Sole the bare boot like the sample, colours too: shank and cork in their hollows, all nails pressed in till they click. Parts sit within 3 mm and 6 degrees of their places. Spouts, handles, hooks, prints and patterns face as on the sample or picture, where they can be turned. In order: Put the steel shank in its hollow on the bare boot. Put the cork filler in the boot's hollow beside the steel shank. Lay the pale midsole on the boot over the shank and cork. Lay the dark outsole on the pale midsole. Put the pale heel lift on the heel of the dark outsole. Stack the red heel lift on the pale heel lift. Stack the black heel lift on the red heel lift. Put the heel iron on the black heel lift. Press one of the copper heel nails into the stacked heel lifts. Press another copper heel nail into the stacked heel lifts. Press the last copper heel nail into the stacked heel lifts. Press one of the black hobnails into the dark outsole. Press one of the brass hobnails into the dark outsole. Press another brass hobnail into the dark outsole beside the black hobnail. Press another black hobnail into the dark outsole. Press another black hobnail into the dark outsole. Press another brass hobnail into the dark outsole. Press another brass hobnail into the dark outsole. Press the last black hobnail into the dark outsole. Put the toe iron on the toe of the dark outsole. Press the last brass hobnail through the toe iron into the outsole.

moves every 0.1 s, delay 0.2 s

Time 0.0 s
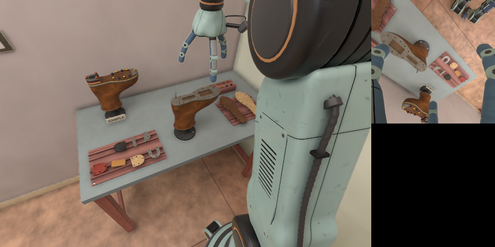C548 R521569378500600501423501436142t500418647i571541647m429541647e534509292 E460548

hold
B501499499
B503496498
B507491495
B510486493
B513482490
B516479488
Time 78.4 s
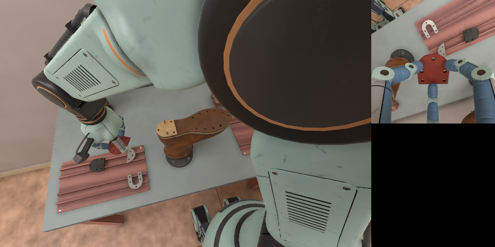C560 R454617304500600500429500570044t500472646i527515647m473515647e523510273 E486560

R520489508500518500500
R521490508500518499500
R520490509500518499500
R520491509500518500500
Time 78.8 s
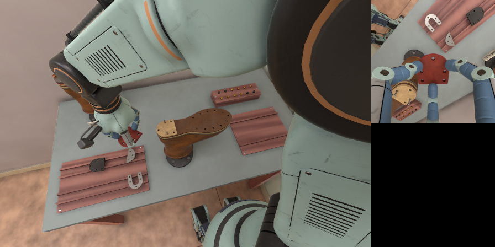C560 R463612308500600500450500587044t500472646i527515647m473515647e531507271 E486560

R520493508500518500500
R521494508500518500500
R520496507500518499500
R519498507500518499500
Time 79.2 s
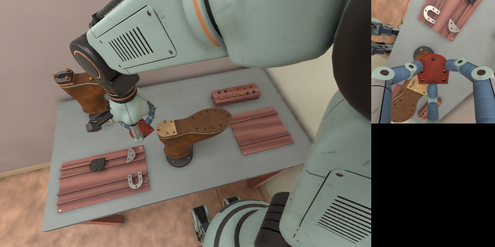C560 R474608312499600500480500598044t500472646i527515647m473515647e539504268 E486560

R519500508500518499500
R519502508500517500500
R517505507501516500500
R515508506501514499500
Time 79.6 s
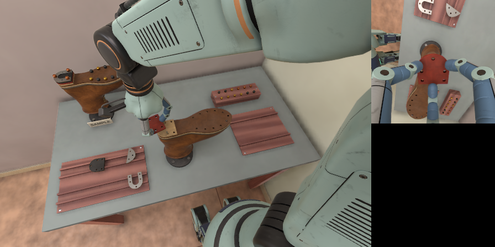C560 R481607315500600500504500600044t500472646i527515647m473515647e542504267 E486560

R511507504500511499500
R507506503500507500500
R504503502
R501501500500501500500
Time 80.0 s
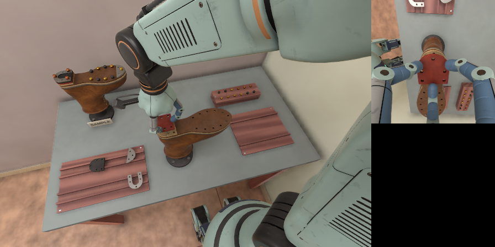C560 R488610318500600500525500597044t500472646i527515647m473515647e544503267 E486560

R500500500
hold
R500500500
R500502499
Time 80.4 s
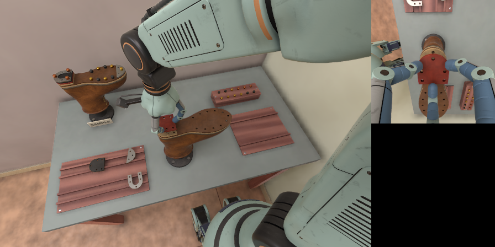C560 R489611318500600500528500596044t500472646i527515647m473515647e544503267 E486560

R500505499
R499506500
R499505500
R500505500
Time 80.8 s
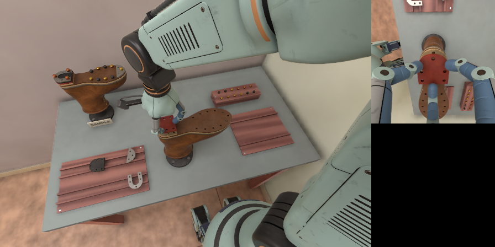C560 R489612318500600500528500596044t500472646i527515647m473515647e543503267 E486560

R501505500
R500505500
R500506500
R500505500
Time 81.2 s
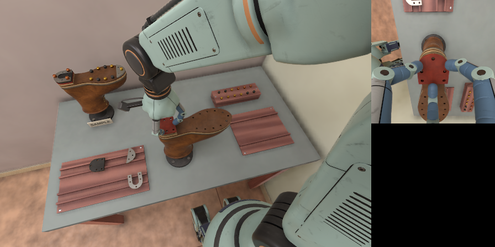C560 R489614318500600500528500596044t500472646i527515647m473515647e542504268 E486560

R500505500
R500504500
hold
hold
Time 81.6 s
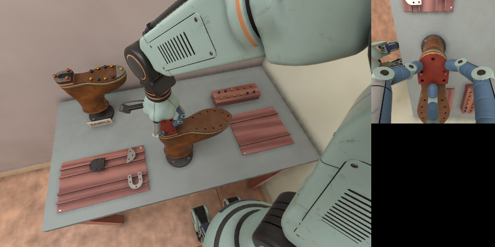C560 R489617318500600500528500596044t500472646i527515647m473515647e541504269 E486560

hold
Rt500509497i487493495m513493495
Rt500502498i494497497m507497497
Rt500494500i502502500m499501500
Rt500491500i505504500m495503500
Rt500490501i506504501m494504501
Rt500495500i505503500
Rt500498500i502501500m498502500
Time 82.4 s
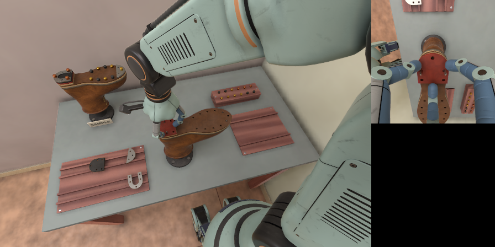C560 R489617318500600500528500596048t500468646i528516646m472515646e541504269 E486560

hold
hold
hold
R497494499t500494500i506503500m494503500
R492488499
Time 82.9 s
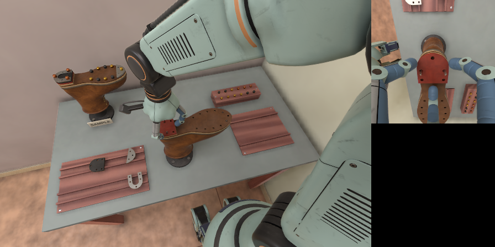C560 R489617318500600500528500596059t500463646i532519647m468519647e541504269 E486560

R483482497i505503500
R473480496m498501500
R462483494500501500500
R455491493
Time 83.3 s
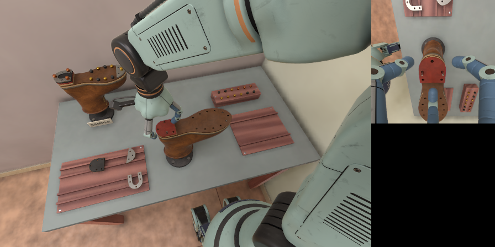C560 R483611317500600500528500596070t500457646i537521647m463521647e541504268 E486560

R452503493500501500500
R453513493500502500500
R456522494
R459528494500501501500
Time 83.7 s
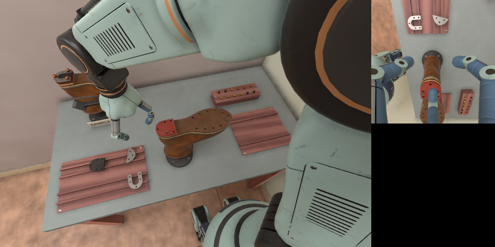C560 R464609314501600500530499595070t500457646i537522647m462521647e532507272 E486560

R463532495500501501500
R465536495500501501500
R466538495500501501500
R468539495500501501500
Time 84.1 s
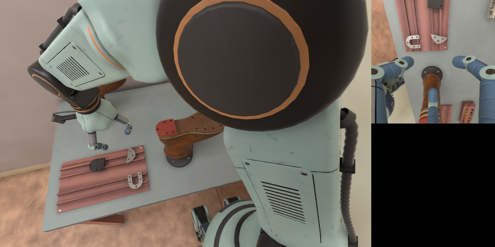C560 R446621311501600500532499595070t500457646i538522647m462521647e516515277 E486560

R470539496500501501500
R470540496
R470541496
R470541496500501501500
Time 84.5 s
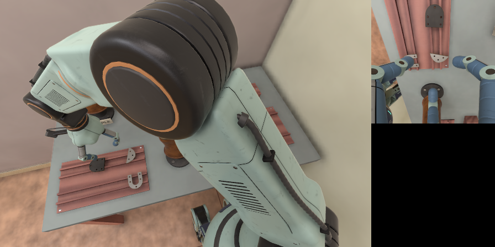C560 R432638309501600500533500594070t500457646i538522647m462521647e501526281 E486560

R471541496
R472541496
R476538497501501501500
R481535497
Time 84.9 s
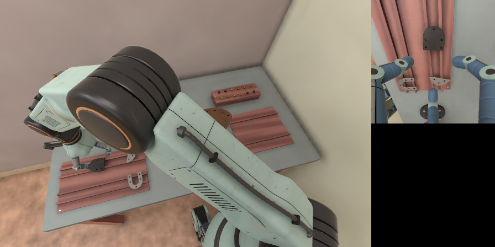C560 R419656307501600500534500594070t500457646i538522647m462521647e487541283 E486560

R488526498
R494517499
R498508500
hold
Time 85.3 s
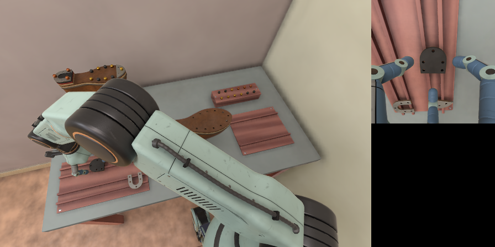C560 R412670306500600500535500594070t500457646i538522647m462521647e479555283 E486560

hold
R501506500
R501513500
R500514501
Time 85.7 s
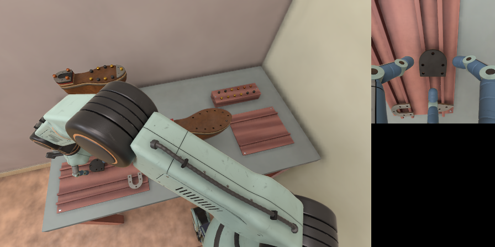C560 R412671306500600500535500594070t500457646i538522647m462521647e478556283 E486560

R500512501
R500511500
R500509500
R500505500
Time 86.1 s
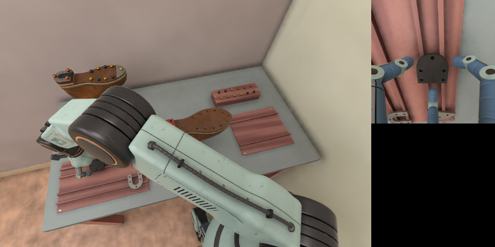C560 R412677306500600500535500594070t500457646i538522647m462521647e477560284 E486560

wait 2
Rt500505500i496497500m504498500
hold
Ri496497500m504498500
Rt500505500i495498500m504498500
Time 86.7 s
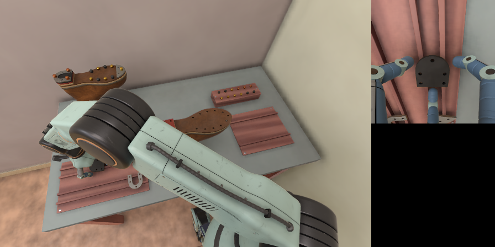C560 R412679306500600500535500594069t500458646i537521647m463521647e476561284 E486560

Ri495498500m504497500
Rt500504500i495498500m504497500
Rt500501500i499499500m501499500
Rt500505499i494496498m507497498
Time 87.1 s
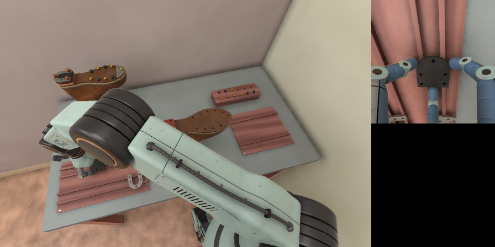C560 R412679306500600500535500594058t500464646i532519647m467519647e476561284 E486560

Rt500509497i488493496m512494496
Rt500511497i485491495m515492495
Rt500511497
hold
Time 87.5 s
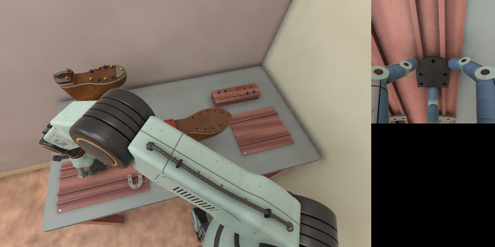C560 R412679306500600500535500594055t500465646i531518646m469518646e476561284 E486560

Rm513492496
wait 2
R500495500
R501489500
R504482500
R509477501
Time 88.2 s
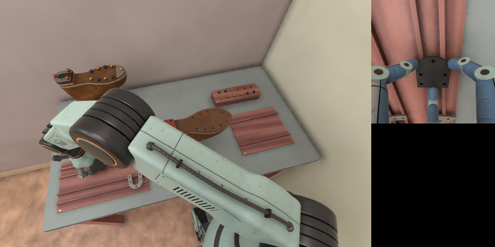C560 R412678306500600500535500594055t500465646i530517646m469518646e477561284 E486560

R517469503
R524463504499499499500
R529460504
R532460504500499500500
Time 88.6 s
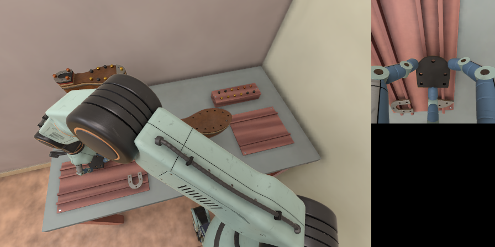C560 R416668307499600501535500594055t500465646i530517646m469518646e481551284 E486560

R533460505500499500500
R534461505500498499500
R534462505
R534462506
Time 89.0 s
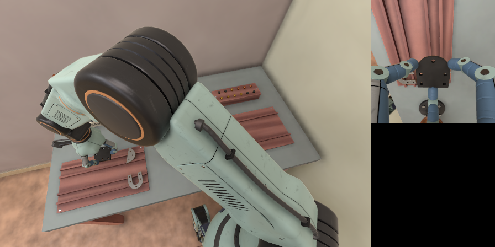C560 R429650309499600500533500594055t500465646i530517646m469518646e494534283 E486560

R534462506499499499500
R535463506
R537464505500499499500
R537465505500499499500
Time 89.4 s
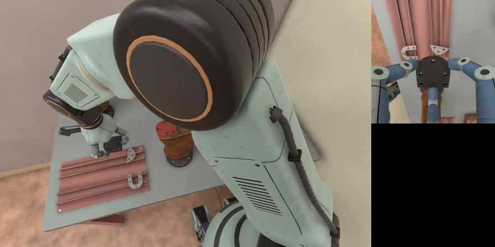C560 R444634311499600500532500595055t500465646i530517646m469518646e509520281 E486560

R539466506500498499500
R541469507
R543474506500499499500
R544480506500499499500
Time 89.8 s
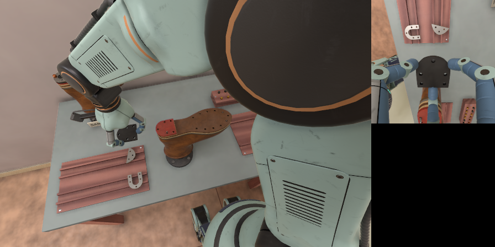C560 R461618314499600500530500595055t500465646i530517646m469518646e526510275 E486560

R543491507500498499500
R539501506
R528508505
R516509503
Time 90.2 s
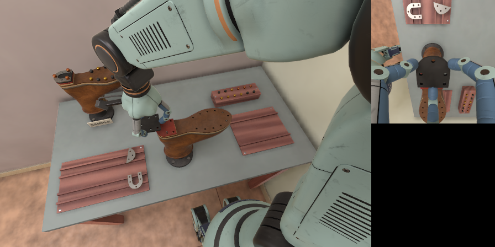C560 R480609317500600500528500596055t500465646i530517646m469518646e540504269 E486560

R507506501
hold
hold
hold
